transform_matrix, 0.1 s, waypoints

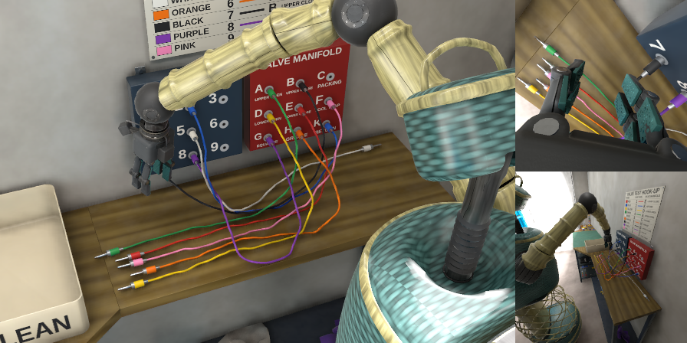R 799 172 964, 16 6 -99, 35 -94 0, 56. Base. Camera -369 601 2007, 65 -40 -64, -52 -86 1
matrix: 0.924 0.347 0.159 0.799 0.342 -0.938 0.058 0.172 0.169 0.001 -0.986 0.964; gripper: 0.056
base: 0.000 0.000 0.000

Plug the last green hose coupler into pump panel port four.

matrix: 0.779 0.618 0.106 0.783 0.612 -0.786 0.085 0.207 0.136 -0.001 -0.991 0.955
base: -0.001 0.000 0.000
